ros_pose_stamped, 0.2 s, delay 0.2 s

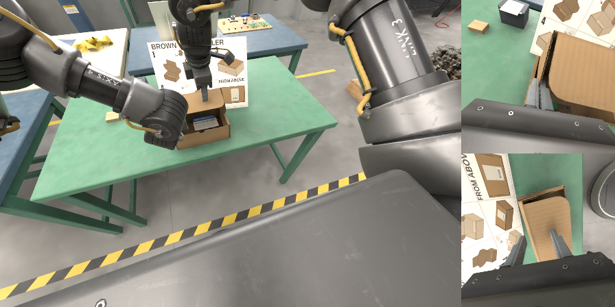R 607 -82 216, 25 0 -97, -97 2 -25, 48. L 581 55 129, 80 0 -60, 1 -100 2, 2. Base. Camera 116 -22 556, 52 -17 -83, -31 -95 0
right_pose: {position: {x: 0.6067, y: -0.0819, z: 0.2162}, orientation: {x: -0.693, y: 0.710, z: -0.090, w: 0.089}}
right_gripper: {position: 0.0482}
left_pose: {position: {x: 0.5815, y: 0.0551, z: 0.1294}, orientation: {x: 0.895, y: 0.011, z: 0.445, w: 0.007}}
left_gripper: {position: 0.0017}
base: {forward: 0.0000, left: 0.0000, turn_left: 0.000}

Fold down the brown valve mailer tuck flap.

right_pose: {position: {x: 0.6156, y: -0.0828, z: 0.1896}, orientation: {x: -0.697, y: 0.709, z: -0.081, w: 0.080}}
right_gripper: {position: 0.0480}
left_pose: {position: {x: 0.5818, y: 0.0547, z: 0.1291}, orientation: {x: 0.895, y: 0.010, z: 0.445, w: 0.007}}
left_gripper: {position: 0.0000}
